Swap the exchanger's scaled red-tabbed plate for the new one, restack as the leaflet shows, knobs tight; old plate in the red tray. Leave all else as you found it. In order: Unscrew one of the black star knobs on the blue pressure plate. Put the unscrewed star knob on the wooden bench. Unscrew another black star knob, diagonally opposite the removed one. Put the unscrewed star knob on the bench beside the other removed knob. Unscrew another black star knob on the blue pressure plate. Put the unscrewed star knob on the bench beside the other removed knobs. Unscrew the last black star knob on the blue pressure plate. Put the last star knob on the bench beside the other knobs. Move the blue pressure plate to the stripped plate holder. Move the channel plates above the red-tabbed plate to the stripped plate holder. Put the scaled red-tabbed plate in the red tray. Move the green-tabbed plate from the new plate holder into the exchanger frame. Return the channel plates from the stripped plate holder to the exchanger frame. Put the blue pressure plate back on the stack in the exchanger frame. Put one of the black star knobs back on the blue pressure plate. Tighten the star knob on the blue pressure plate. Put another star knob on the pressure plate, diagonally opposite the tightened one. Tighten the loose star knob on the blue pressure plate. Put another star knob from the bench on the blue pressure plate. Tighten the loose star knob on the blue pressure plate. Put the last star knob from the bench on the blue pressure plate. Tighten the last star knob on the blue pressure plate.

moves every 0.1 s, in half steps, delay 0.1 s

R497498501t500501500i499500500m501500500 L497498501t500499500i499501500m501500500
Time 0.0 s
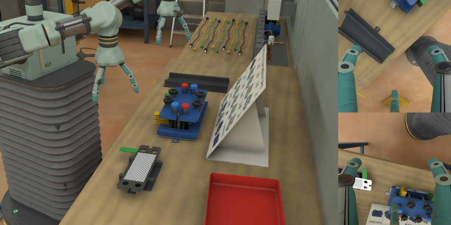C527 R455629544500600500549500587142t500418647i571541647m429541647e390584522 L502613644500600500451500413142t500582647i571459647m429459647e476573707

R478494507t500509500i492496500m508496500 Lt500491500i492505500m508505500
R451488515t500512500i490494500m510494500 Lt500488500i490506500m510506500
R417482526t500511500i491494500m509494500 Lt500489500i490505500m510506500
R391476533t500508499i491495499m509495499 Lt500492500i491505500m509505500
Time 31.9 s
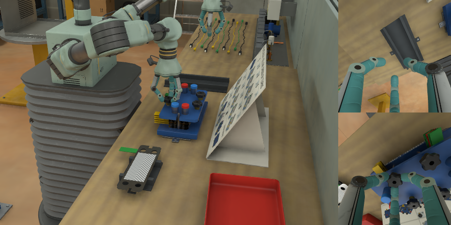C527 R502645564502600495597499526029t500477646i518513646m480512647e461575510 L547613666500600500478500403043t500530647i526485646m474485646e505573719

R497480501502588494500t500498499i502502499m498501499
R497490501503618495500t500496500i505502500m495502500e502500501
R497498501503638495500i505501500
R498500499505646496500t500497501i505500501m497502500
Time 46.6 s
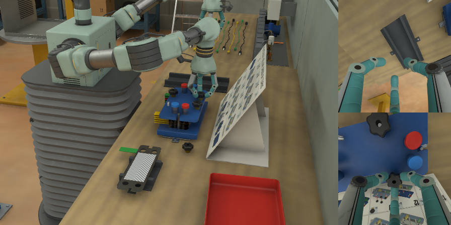C527 R532646578498600505576498565028t500477646i518511646m481511646e483591525 L547613666500600500478500403043t500530647i526485646m474485646e505573719

R498496499503362492500
R498498499503354492500t500524487i472482479m531482478
R498496499503352492500t500523488i473484481m530483480
R498496499503352492500t500526486i469482477m533481476
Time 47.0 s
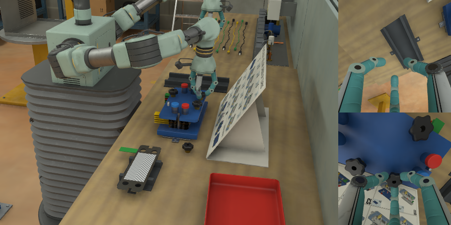C527 R532646578498600505511496599028t500477646i518511646m481511646e483589525 L547613666500600500478500403043t500530647i526485646m474485646e505573719

R500496500503352492500t500524487i470482478m532481477
R500496500503350492500t500525486i469481477m533480476
R499496502503350492500t500528484i466479473m536478472
R499496502506350492500t500530482i463478469m538477468
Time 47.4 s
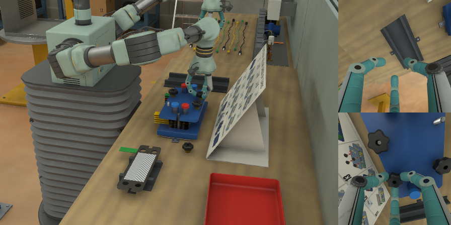C527 R532646577498600504434495575028t500478645i518511646m481512646e482586526 L547613666500600500478500403043t500530647i526485646m474485646e505573719

R499496502506352492500
R499496502506352492500
R499496502503352492500
R499496502503350492500
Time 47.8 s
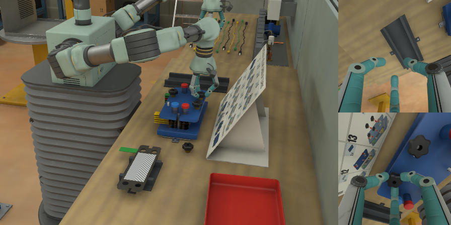C527 R532647577498600505400498501027t500478645i517511645m481511647e482585526 L547613666500600500478500403043t500530647i526485646m474485646e505573719

R498496503503350492500
R498496503504350493500i465477470m539477467
R498496503504352493500
R498496503504352493500
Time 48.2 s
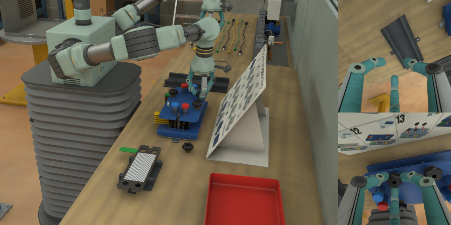C527 R532646577498600504432502426027t500478645i517511645m481511646e481583527 L547613666500600500478500403043t500530647i526485646m474485646e505573719

R498496503504352493500
R498496503504350493500
R498496503504350493500
R496496502504350493500
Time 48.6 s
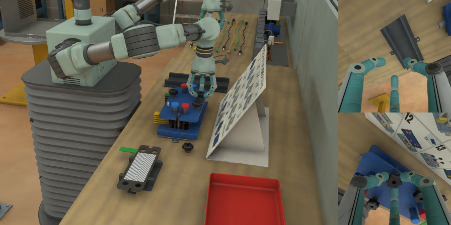C527 R532646577498600504509504400027t500478645i517511645m481511646e481582527 L547613666500600500478500403043t500530647i526485646m474485646e505573720

R496494502504352493500i465478472m539478468
R496496502504358493500
R496496502503398495500
R496496502504442498500
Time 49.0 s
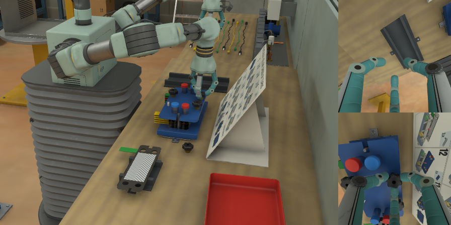C527 R532646578498600504579504439027t500478646i517511645m481511646e481581528 L547613666500600500478500403043t500530647i526485646m474485646e505573720

hold
R497496501
hold
hold
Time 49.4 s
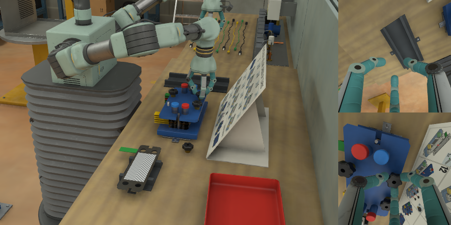C527 R532646578498600505588504452027t500478646i517511645m481511646e481581527 L547613666500600500478500403043t500530647i526485646m474485646e505573720

R497490501t500517492i480487488m523488487
R497486501500504500500t500501500i499500500m501500500
R497480501499524502500t500499500i501501500m499501500
R496478502501550503500t500498500i502501500m498501500
R496482499499588504500t500497499i502501499m498501499
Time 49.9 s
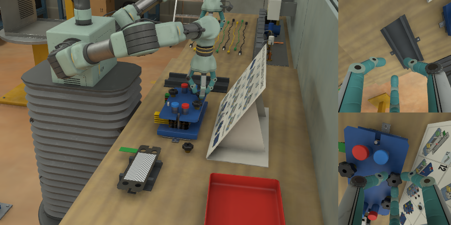C527 R532644578498600504582504443033t500476646i519512646m478513647e481580528 L547613666500600500478500403043t500530647i526485646m474485646e505573720

R496490499498618506500t500495500i505503500m496502499
R498496499498638506500i505503500m495502499
R498498499497646508500i505502501m497502500
R498498499497648508500
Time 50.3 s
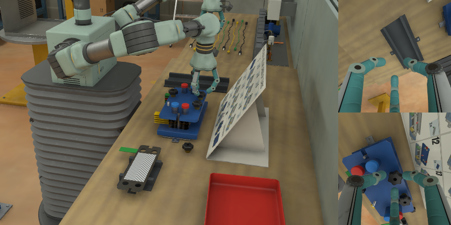C527 R532643578498600505526505404042t500471646i524515646m474515646e481581528 L547613667500600500478500403043t500530647i526485646m474485646e505573720

R497498498497648508500
R496498499497648508500
R496498499497648505500
R497498501496648507500
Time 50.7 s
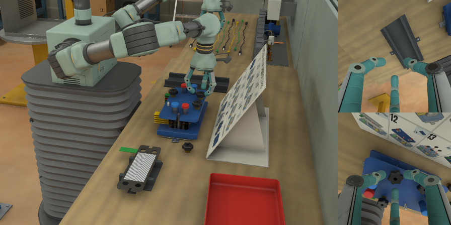C527 R532643578498600505446503416043t500471646i525515647m474515646e481582527 L547613667500600500478500403043t500530647i526485646m474485646e505573719

R498498499496650507500
R498498499497650508500
R498498499498650506500
R498498499498648506500
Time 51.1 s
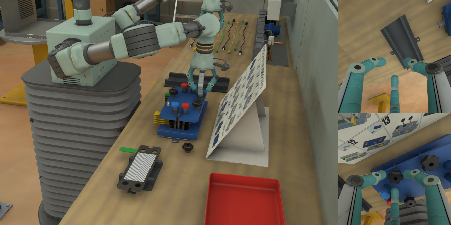C527 R532643578498600505403499474043t500471646i525515647m474515646e481582527 L547613667500600500478500403043t500530647i526485646m474485646e505573719

R497498498498648506500
R496498499497648508500
R496498499497648508500
R497498501497648508500
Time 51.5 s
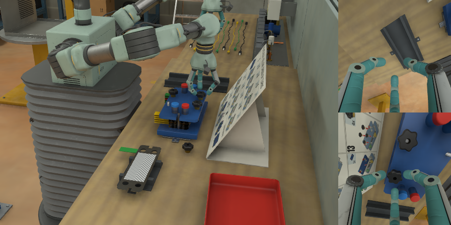C527 R532643578498600505422495562043t500471646i525515647m474515646e482584526 L547613666500600500478500403043t500530647i526485646m474485646e505573720

R498498499497648508500
R498498499497650508500
R497498498497650508500
R498500499497648508500
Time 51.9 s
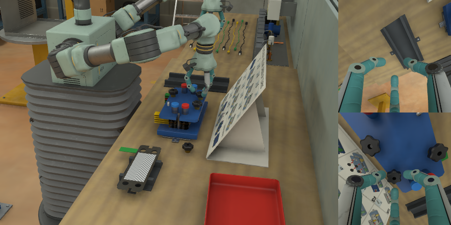C527 R532643578498600505495495600043t500471646i525515647m474515646e482586526 L547613667500600500478500403043t500530647i526485646m474485646e505573720

R497504501497648508500
R497510501497648508500
R497516501497642505500
R497514498498602503500
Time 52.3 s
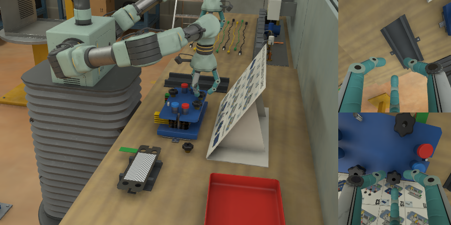C527 R532645578498600505570498571043t500471646i525515647m474515646e483589525 L547613667500600500478500403043t500530647i526485646m474485646e505573720

R497506498499556502500
hold
R497498501
hold
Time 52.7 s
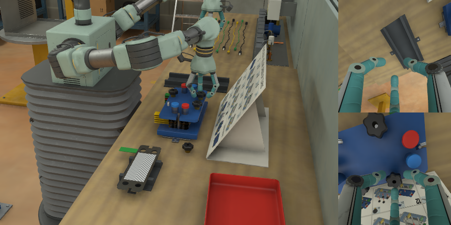C527 R532646578498600505585499552043t500471646i525515647m474515646e483591525 L547613667500600500478500403043t500530647i526485646m474485646e505573720

R497498501500500500500
hold
Rt500504500i496497500m504498500
hold
Ri496497500m504497500
Rt500504501i495498500m504497500
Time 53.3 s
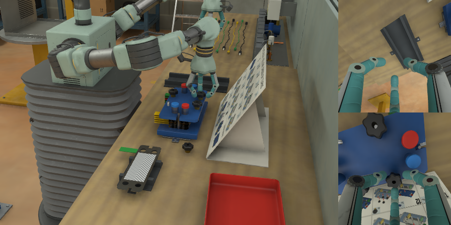C527 R532646578498600505585499552037t500474646i523513647m477514646e483591525 L547613667500600500478500403043t500530647i526485646m474485646e505573720

Ri495498500m504497500
Rt500499500i495498500m504498500
R498498499500488500500t500506497i493496497m507496497
R498498499501466498500t500519491i478487487m522487487
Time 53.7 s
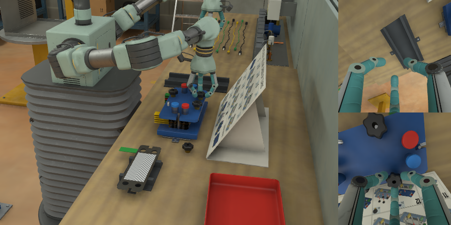C527 R532646578498600505585499552032t500475647i519511647m479512647e483591525 L547613667500600500478500403043t500530647i526485646m474485646e505573720

R498498499502432497500t500531483i466480473m534480474
R498496499502396494500t500531483i465479472m536480473
R498496499503370492500t500525488i471483480m529484481
R498496499503356492500t500526486i469481477m531482479
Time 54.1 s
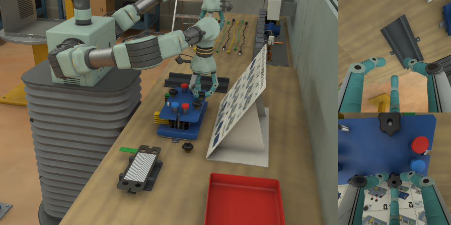C527 R532646578498600505559497581028t500478646i518511646m481511646e483589525 L547613666500600500478500403043t500530647i526485646m474485646e505573719

R500496500503352492500t500529484i466479473m534480475
R500496500503352492500t500531482i463478469m537479471
R500496500503352492500t500531481
R500496500506352492500
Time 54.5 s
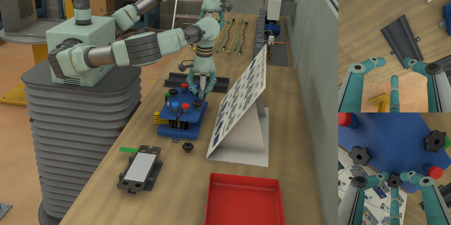C527 R532646577497600504481495598028t500478646i518511646m481511646e482587526 L547613666500600500478500403043t500530647i526485646m474485646e505573719

R499496502506350492500t500531482
R499496502506350492500
R499496502504350491500
R498496503503352492500
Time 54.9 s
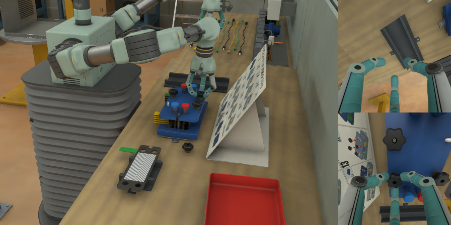C527 R532646577498600505414496551027t500479645i518511646m481512646e482585526 L547613666500600500478500403043t500530647i526485646m474485646e505573719

R498496503503352492500i464477469m537478469
R498494503504352493500
R498494503504350493500
R498494503504350493500
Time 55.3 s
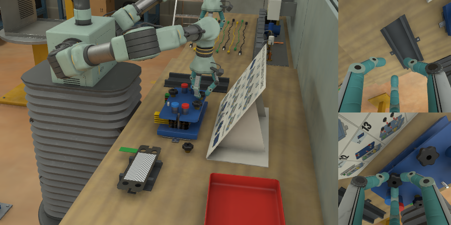C527 R532646577498600504404499471027t500478645i517511645m480511646e482584527 L547613666500600500478500403043t500530647i526485646m474485646e505573719

R498494503504350493500
R498494503504352493500t500530482i465477470
R498494503504352493500
R498494503504352493500
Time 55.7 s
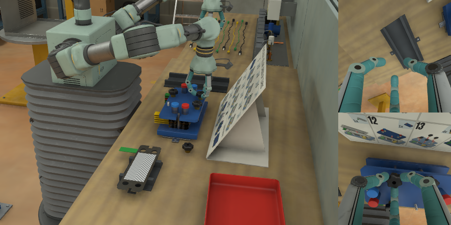C527 R532646577498600504449502414027t500478645i517511645m480511646e481583527 L547613666500600500478500403043t500530647i526485646m474485646e505573720

R496494502504350493500
R496494502504350493500i466476471m538479469
R496494502504350493500
R496494502504352493500
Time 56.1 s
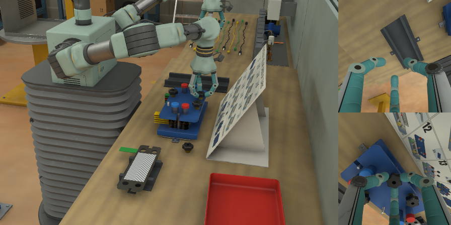C527 R532646577498600504539504408027t500478645i517511645m480511646e481581528 L547613666500600500478500403043t500530647i526485646m474485646e505573720

R496494502503376495500
R496496502504420498500
hold
hold
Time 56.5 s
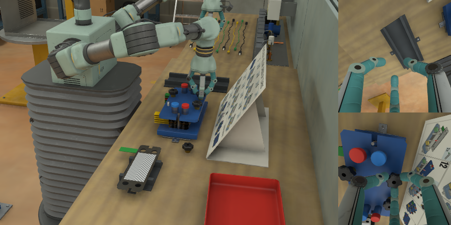C527 R532646578498600504587504450027t500478646i517510645m480511646e481581528 L547613666500600500478500403043t500530647i526485646m474485646e505573720

hold
hold
R497490501t500524488i472481480m530483480
R497486501500506500500t500509497i489493495m512494495
R497480501499524502500t500499500i501500500m499500500
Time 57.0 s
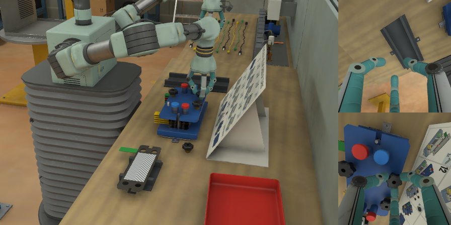C527 R532646578498600505588504452028t500477646i518510646m481511646e481581528 L547613666500600500478500403043t500530647i526485646m474485646e505573720

R494476501499552502500t500498500i501501500m498501500
R497478501499588504500t500497499i502501499m498501499
R496488499498618506500t500496499i503502499m498501499
R498498499498638506500t500497500i505503500m497501500
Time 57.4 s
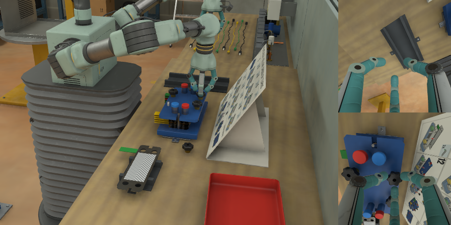C527 R532643578498600505569505428033t500474646i520511646m478513646e480580528 L547613667500600500478500403043t500530647i526485646m474485646e505573720

R498500499497646508500t500498501i505503501m497502501
R498500499497648508500t500498501
R497498498497648508500m498501501
R497498498496648507500i501501500
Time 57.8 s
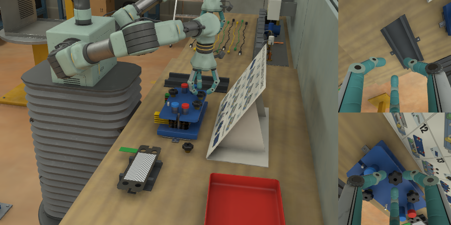C527 R532643578498600505495505400041t500471646i525514646m475514646e481581528 L547613667500600500478500403043t500530647i526485646m474485646e505573719

R496498499496648507500i501501500
R497498501497648505500
R497498501498648506500
R498498499498650506500
